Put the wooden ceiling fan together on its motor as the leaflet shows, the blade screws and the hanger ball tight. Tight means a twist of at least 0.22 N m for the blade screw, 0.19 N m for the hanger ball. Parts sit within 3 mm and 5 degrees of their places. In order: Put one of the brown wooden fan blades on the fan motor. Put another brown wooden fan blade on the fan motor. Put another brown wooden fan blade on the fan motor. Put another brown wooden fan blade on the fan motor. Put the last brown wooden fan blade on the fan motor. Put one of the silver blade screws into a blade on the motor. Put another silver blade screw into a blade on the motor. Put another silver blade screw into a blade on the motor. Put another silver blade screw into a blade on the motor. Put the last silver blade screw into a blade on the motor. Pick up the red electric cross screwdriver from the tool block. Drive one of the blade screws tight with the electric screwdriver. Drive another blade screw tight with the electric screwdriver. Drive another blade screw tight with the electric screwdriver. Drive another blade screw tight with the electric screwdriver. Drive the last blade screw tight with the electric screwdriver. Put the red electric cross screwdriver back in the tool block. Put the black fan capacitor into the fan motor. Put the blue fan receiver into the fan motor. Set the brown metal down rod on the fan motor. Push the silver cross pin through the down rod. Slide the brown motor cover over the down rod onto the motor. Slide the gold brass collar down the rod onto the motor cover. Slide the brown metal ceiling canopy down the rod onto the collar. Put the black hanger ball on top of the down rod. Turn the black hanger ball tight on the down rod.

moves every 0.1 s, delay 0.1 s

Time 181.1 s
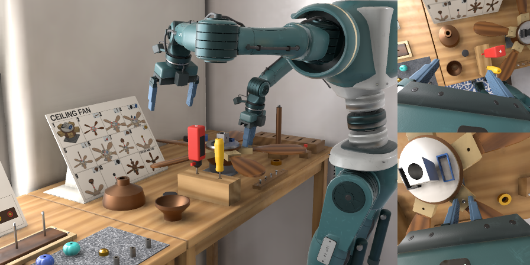C514 R542624700484598512556499583022e606534731 L480571608483594530586499551110e510519519

R508464493500507500500e507480505
R518463484500516500500e506480504
R527474477500523500500
R530491474500526500500
R530513474500525500500
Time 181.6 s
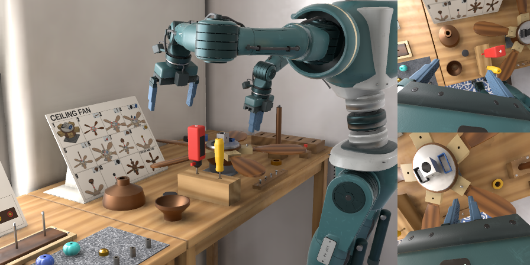C514 R549609694486598515572500569022e609527733 L480571608483594530586499551110e510519519

R527530477500523500500
R523539480500520500500
R519541484500516500500e492529491
R515538488500512500500e494524492
R511531491500509501500
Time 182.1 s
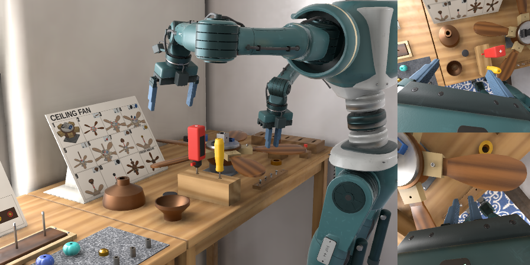C514 R563623683493598519593499536022e606540730 L480571608483594530586499551110e510519519

R507520494500506501500
R503508497
hold
R500500500
hold
R500507500
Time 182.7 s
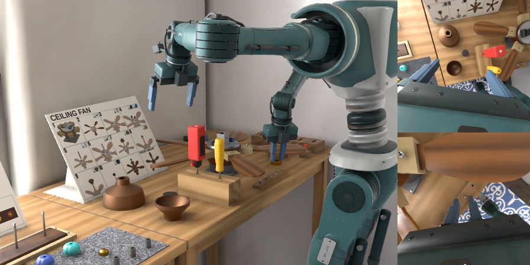C514 R566632680494598520596500527022e605547728 L480571608483594530586499551110e510519519

R499519500
R499525500
R500523500
R500515500
R500507500
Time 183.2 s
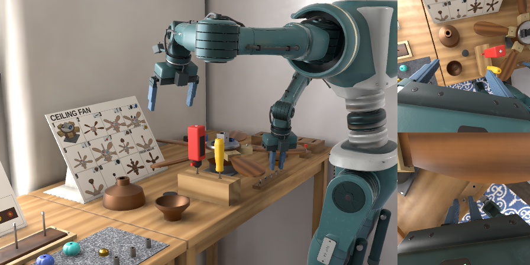C514 R566641680494598520596500527022e605552726 L480571608483594530586499551110e510519519

hold
hold
R500500500500500500478
hold
hold
